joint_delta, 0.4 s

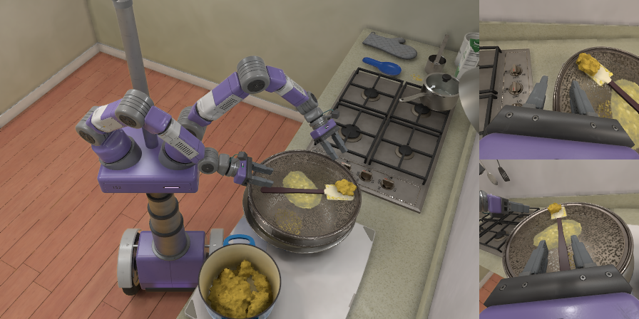R joints -60 60 7 99 151 28 5, 218 454 256, 4 94 -35, 100 -4 -1, 46. L joints 79 17 -28 105 94 55 51, 82 722 235, 61 55 -57, 67 -74 0, 44. Torso joints 356. Camera 1221 347 1462, -67 0 -74, 0 100 0

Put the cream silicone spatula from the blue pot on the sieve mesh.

R500501500499499499500500 L512453482528458522516500
